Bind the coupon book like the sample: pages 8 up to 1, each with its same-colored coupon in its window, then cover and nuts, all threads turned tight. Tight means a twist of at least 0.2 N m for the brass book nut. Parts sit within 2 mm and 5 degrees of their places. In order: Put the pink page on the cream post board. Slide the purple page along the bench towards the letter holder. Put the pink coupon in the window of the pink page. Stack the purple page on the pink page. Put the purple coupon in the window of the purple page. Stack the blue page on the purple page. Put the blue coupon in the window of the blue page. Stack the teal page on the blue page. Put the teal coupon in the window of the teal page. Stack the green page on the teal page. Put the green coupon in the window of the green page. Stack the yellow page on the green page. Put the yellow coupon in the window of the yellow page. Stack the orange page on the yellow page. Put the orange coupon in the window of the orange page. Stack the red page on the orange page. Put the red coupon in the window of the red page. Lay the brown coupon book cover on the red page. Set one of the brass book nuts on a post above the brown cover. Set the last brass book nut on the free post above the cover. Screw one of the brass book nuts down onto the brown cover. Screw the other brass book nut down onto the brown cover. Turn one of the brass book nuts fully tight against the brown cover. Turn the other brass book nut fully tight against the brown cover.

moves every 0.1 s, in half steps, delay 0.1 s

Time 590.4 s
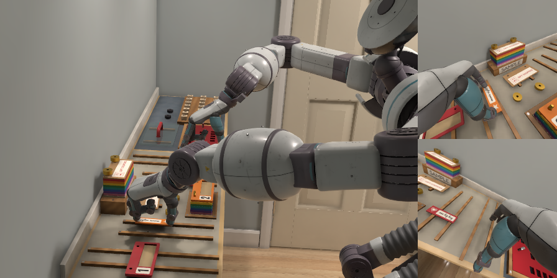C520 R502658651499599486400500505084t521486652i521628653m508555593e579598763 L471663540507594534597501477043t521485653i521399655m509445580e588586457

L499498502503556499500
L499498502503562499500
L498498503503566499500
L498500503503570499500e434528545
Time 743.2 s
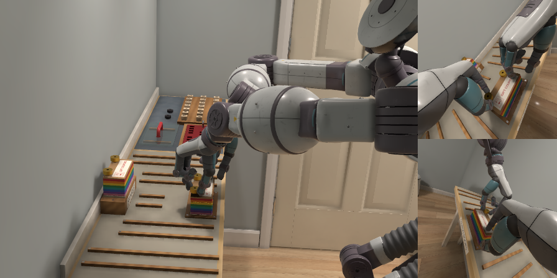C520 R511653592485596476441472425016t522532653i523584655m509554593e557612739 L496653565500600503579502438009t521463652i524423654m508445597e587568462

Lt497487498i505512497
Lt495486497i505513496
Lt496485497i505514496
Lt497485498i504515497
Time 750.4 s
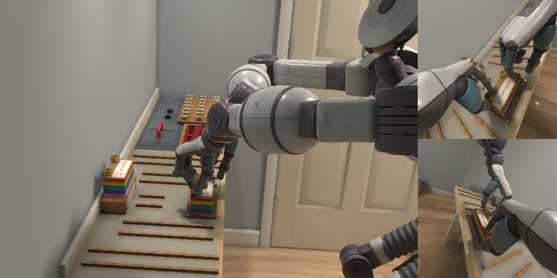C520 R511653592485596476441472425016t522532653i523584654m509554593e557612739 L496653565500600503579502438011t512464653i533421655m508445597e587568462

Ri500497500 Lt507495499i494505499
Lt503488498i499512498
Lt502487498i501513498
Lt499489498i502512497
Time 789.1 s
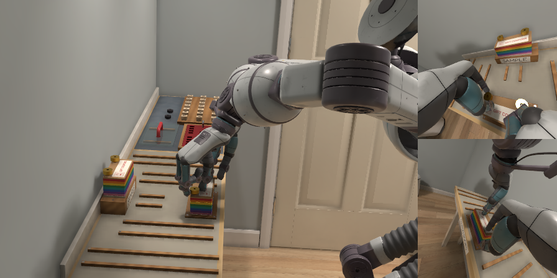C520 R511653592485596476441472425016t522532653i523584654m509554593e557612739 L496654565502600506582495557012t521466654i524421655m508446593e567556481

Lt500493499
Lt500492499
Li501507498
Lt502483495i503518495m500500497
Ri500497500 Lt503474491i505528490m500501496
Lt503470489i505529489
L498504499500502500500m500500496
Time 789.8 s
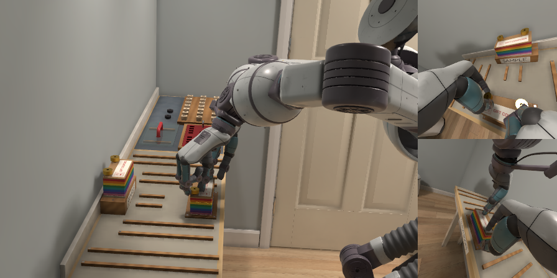C520 R511653592485596476441472425016t522532653i523584655m509554593e557612739 L496654565502600506582494557007t521462653i525423655m508446590e567556481

L498504499500512500500m500500496
L497504498500522500500m500500496
L497502498500528500500t504472490m500500496
L497502498500528500500
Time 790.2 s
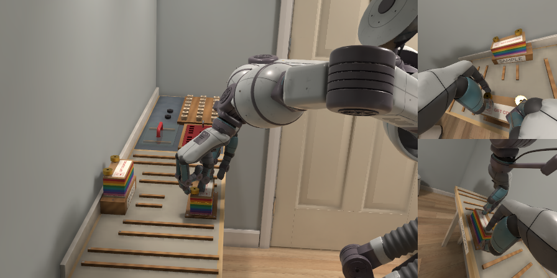C520 R512653592485596476441472425017t522532653i523584655m509554593e557612739 L496654565503600506589494546006t521462653i527424655m508446585e570557478

L497502498500520500500m500500496
Ri500496500 L498502499500514500500
L498502499500510500500t505471490m500499497e507514488
L497504498500510500500e507512488
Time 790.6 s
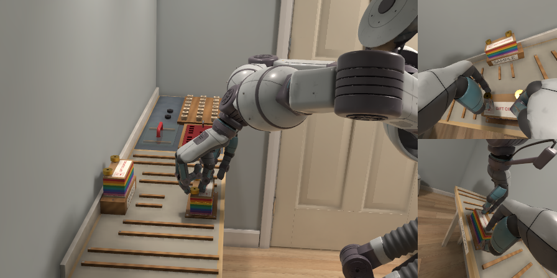C520 R512653592485596475441472425016t522532653i523584655m509554593e557612739 L496654565504600505593495535006t521462653i527424655m508446581e572558476

L497504498500510500500
L498502499500510500500m500499498
Ri501497499 L498504499500516500500
L496504500500524500500
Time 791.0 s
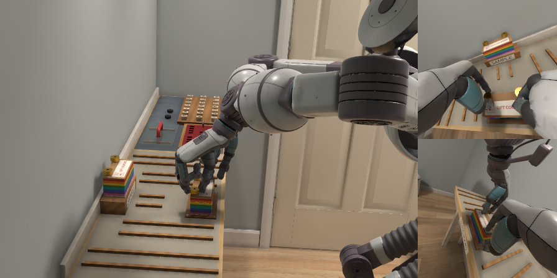C520 R511653592485596475441471425016t522532653i523583655m509554593e557612739 L496654565504600505596495526007t523462653i527424655m508445579e574560473

L496502500500528500500
L498502499500528500500
L497504501502522501500
L497504501502514501500
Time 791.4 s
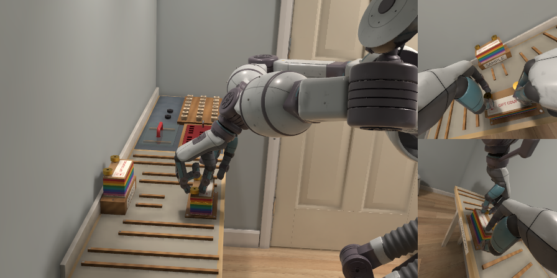C520 R511653592485596476441472425016t522532653i523584655m509554593e557612739 L496654565505600504600495508007t522462653i527425655m508444578e577561470

L497502498500510500500
Ri500497499 L496504500500510500500t505471489
L497504501500508500500
L498504499500508500500
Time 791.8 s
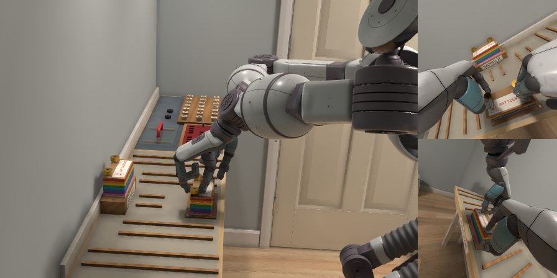C520 R511653592485596476441472425016t522532653i523584655m509554593e557612739 L496654565505600504600495501008t523462653i527425655m508444578e578562469

Ri500497500 L497502501500506500500
hold
hold
hold
L497502501500512500500
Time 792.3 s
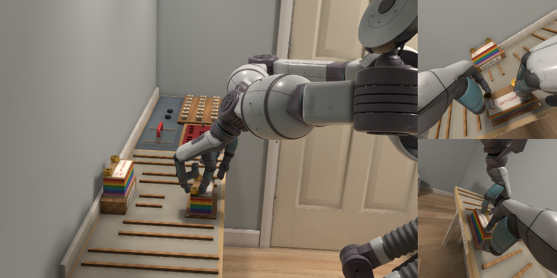C520 R511653592485596476441472425016t522532653i523584655m509554593e557612739 L496654565505600504600495498008t524462653i527424655m508444578e579562469

L497502501500524500500
L497502501500528500500
L497502501500528500500
L497502501500528500500
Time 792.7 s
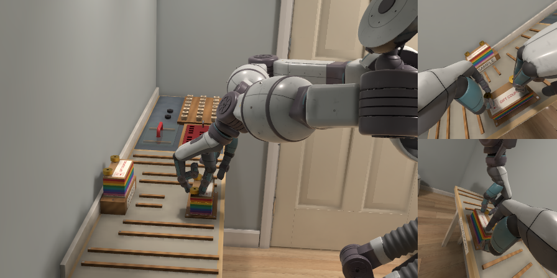C520 R511653592485596476441472425016t522532653i523584655m509554593e557612739 L496654565505600503598495482008t524462653i527424655m508444578e581563467

L497504501501528498500e508512491
L497504501501528498500
L497502501500528500500
L497502501500530500500
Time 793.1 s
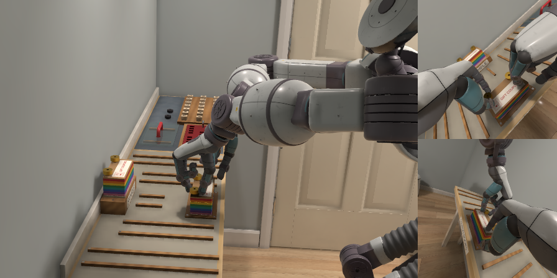C520 R511653592485596476441472425016t522532653i523584655m509554593e557612739 L496654565506600501592495462008t524462653i527424655m508444578e583565465

L499502502501528498500
Ri500498499 L497502501501516498500
hold
L499502502
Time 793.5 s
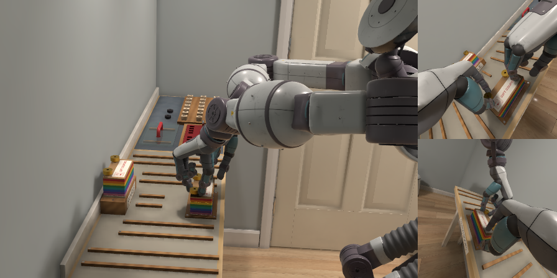C520 R511653592485596476441472425016t522532653i523584655m509554593e557612739 L496654565506600501586495448008t524462653i527424655m508444578e584565464

Ri500498500 L499502502500500500500
Lt503478493i501521492
Lt501492498i499507498
Lt500501500i500499500
hold
Lt501500500i501499500
Lt501500500
L498504499500498500500t501501500i500499500
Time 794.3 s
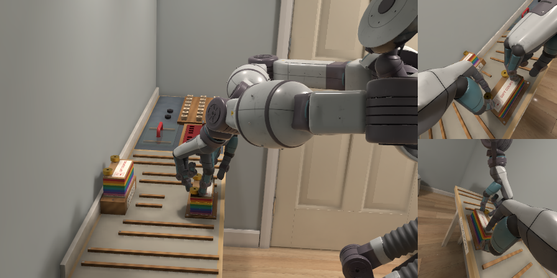C520 R511653592485596476441472425016t522532653i523584655m509554593e557612739 L496654565506600501586495448011t524465653i527422655m508444578e583565465

L498504499499488502500t500505500i499494500m500501502
L500504500499472502500t499505500i498493500m500501507
Ri500498500 L500504500500454500500t498504500i497495500m500502509e490494510
L498504499500440500500t498503500m500501509
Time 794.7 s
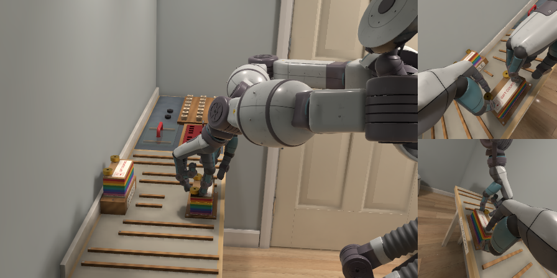C520 R511653592485596476441472425016t522532653i523584655m509554593e557612739 L496654565506600501590495457016t523467653i526418655m508445580e583564465

L499504497500430500500i498500500m500500508
L501504498500424500500t500501500
L500504500499424502500e454480543
L498502499497428501500t500499500m500499502
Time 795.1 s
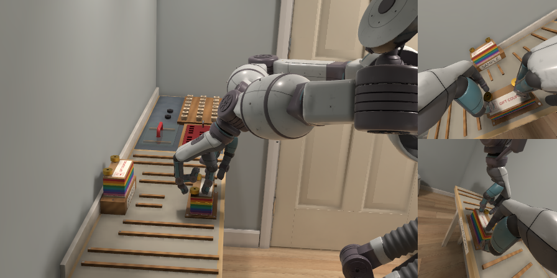C520 R512653592485596476441472425016t522532653i523584655m509554593e557612739 L496654565506600505600494505019t520470653i523416655m509446591e578561470

Ri500498500 L498504499497438501500t501499500
L498504499497452501500t501498500
L500504500497466501500t502498500
L498504499497478501500t502498500
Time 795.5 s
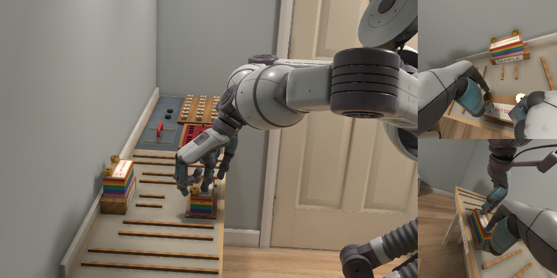C520 R512653592485596476441472425016t522532653i523584655m509554593e557612739 L496654565503600507587494548019t520470653i523416655m509445593e570557479

hold
L498504499500496500500t503498500
hold
hold
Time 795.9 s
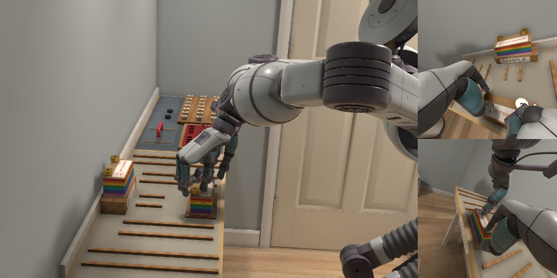C520 R512653592485596476441472425016t522532653i523584655m509554593e557612739 L496654565502600506582495557018t520468653i523416655m509445593e568556481

Ri500498500
hold
Lt502499500
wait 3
L497502498t501498500i500503500
Lt500495500i500506500
L497502498498500499500i500506500
Li500506500
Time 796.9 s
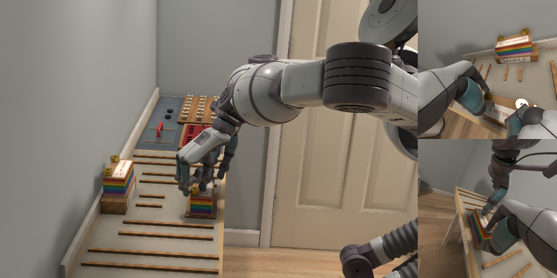C520 R512653592485596476441472425016t522532653i523584655m509554593e557612739 L496654565502600506582495557012t522465653i523420655m509445593e568556481

Lt499499500i501506500
Lt500496499i501505499
Lt501485496i503515495m500500497
Lt502475492i504523491m500501496
Lt502472490i504527489
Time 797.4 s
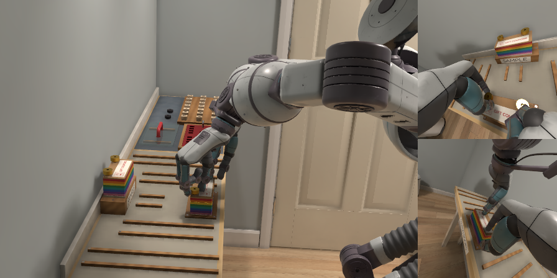C520 R511653592485596475441472425016t522532653i523584655m509554593e557612739 L496654565503600506582495557009t522464653i524424655m509445592e567555482

Ri500498499 Lt502472490i504527489m500500496
Lt503472491m500500496
Lt503473491m500500496
L500502500500510500500m500500496
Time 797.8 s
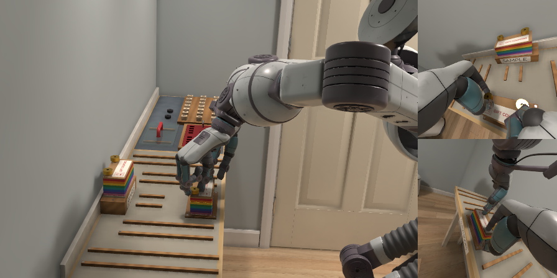C520 R511653592485596476441472425016t522532653i523584655m509554593e557612739 L496654565503600506582495557008t521463653i524424655m509446587e567555482

L499502502500522500500
L497502501500528500500m500500496
Ri500498500 L497502501500528500500e519520472
L499502502502528501500m500500496
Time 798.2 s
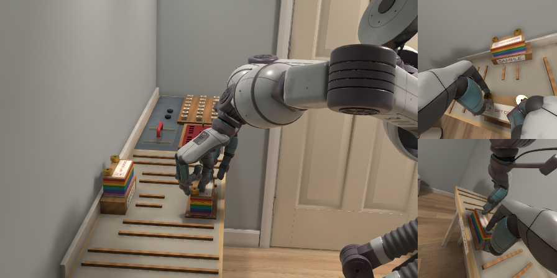C520 R511653592485596476441472425016t522532653i523584654m509554593e557612739 L496654565504600505590495544008t521463653i524424655m509446582e571558477

L500502500502528501500
L500502500500528500500
L499502502500528500500t504473491m500499499
L497502501500522500500
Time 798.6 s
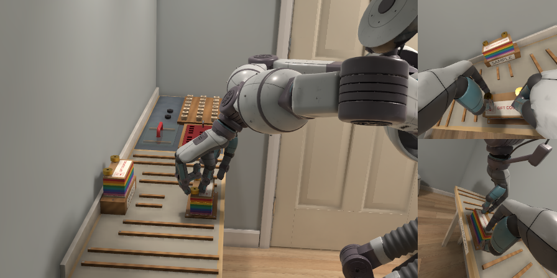C520 R511653592485596476441472425016t522532653i523584655m509554593e557612739 L496654565504600504597495524007t521463653i524424655m509445579e575560473

Ri500498500 L498502499500514500500
L500502500500510500500
L499502502502508501500
L499502502502508501500
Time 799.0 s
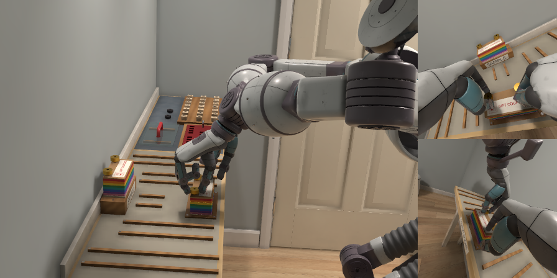C520 R511653592485596476441472425016t522532653i523584655m509554593e557612739 L496654565505600504599495514008t522463653i524424655m509445579e576561471

L500502500500510500500
L499502502500510500500
L499502502500510500500
L500502500500510500500
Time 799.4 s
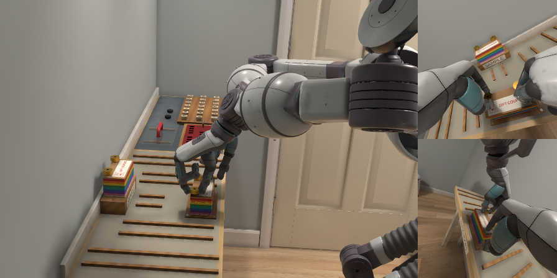C520 R511653592485596476441472425016t522532653i523584655m509554593e557612739 L496654565505600504600495508008t522463653i524424655m509445579e577561470

L499502502500510500500
L499502502500510500500
L499502502500508500500
L500502500500506500500
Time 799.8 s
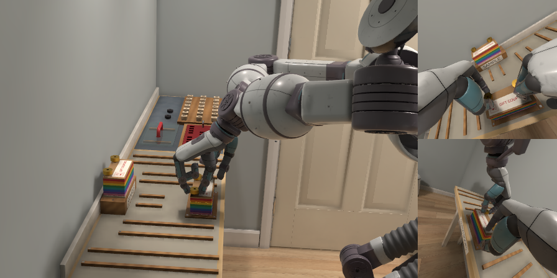C520 R511653592485596476441472425016t522532653i523584655m509554593e557612739 L496654565505600504600495500008t522463653i524424655m509445579e579562469

hold
hold
L497502501500512500500
L497502501500524500500
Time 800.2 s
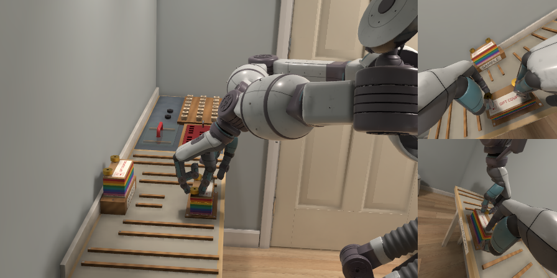C520 R511653592485596476441472425016t522532653i523584655m509554593e557612739 L496654565505600504600495498008t522463653i524424655m509445579e579562469

Ri500499500 L497502501500528500500
L497502501500528500500
L499502502500528500500
L499502502500528500500
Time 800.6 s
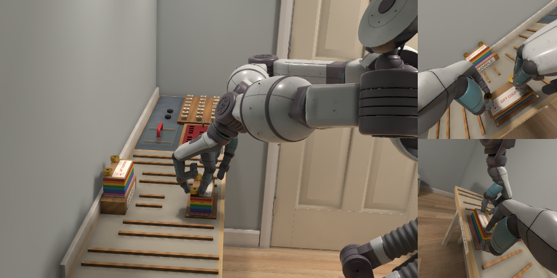C520 R512653592485596476441472425016t522532653i523584655m509554593e557612739 L495654565506600502597495476008t522463653i524424655m509445579e582563466

L499502502501528498500
L499502502501528498500
L499502502502528501500
L500502500502526501500
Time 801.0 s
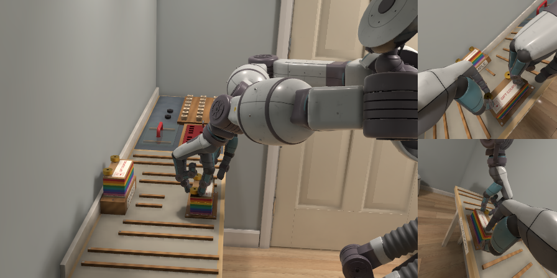C520 R511653592485596476441472425016t522532653i523584655m509554593e557612739 L495654565506600501590495457008t522463653i524424655m509445579e583564465

L500502500500516500500
hold
hold
Lt503479494i503520493
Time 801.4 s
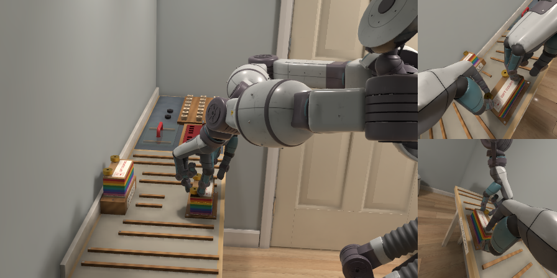C520 R511653592485596476441472425016t522532653i523584655m509554593e557612739 L495654565506600500586495448008t522463653i524424655m509445579e583564465

Lt501493498i501507498
Lt500501500i500499500
hold
Lt500501500
L498504499500498500500
L498504499500486500500t501502500i500499500e497506501
L498502499500472500500t500505500i499494499m500500502
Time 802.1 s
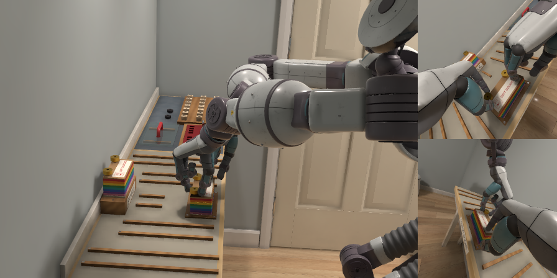C520 R512653592485596476441472425016t522532653i523584655m509554593e557612739 L495654565506600500586495449011t521465653i523422655m509445579e583564465

L498504499500454500500t501505500i499493499m500501506
L498504499500440500500t500505501i499495500m500501505
L501502498500430500500t501504500m500502509
L499502497499426502500m500500507e464482534
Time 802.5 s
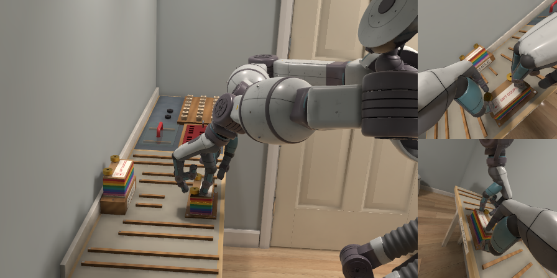C520 R512653592485596476441472425016t522532653i523584655m509554593e557612739 L496654565507600503597494478018t521469653i523416654m509446583e581563467

L498502499499424502500t501501500i500501500m500500506
L498502499497426501500
L498502499497438501500t501499501m500500503
L498502499497454501500t501498501
